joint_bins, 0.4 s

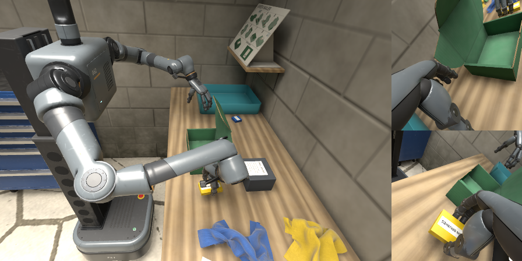R joints 32 51 -26 85 95 -89 -80, 544 -272 55, 0 0 -100, -21 98 0, 45, tips 16 13 124, 26 75 124, 6 75 125, -15 75 121. L joints 21 69 -29 129 61 -60 18, 519 187 152, -1 -1 -100, -80 60 0, 96, tips 16 13 122, 29 -106 123, 6 -107 125, -18 -107 121. Torso joints 682. Base. Camera 433 -742 662, 7 80 -59, 100 -5 5

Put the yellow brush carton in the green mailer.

116 139 134 154 125 155 175 81 128 128 128 128 128 128 128 128 128 128 128 128 128 128 128 128 128 128 128 254 128 128 128 128 128 128 128 128 128 128 128 128 128 128 128 128
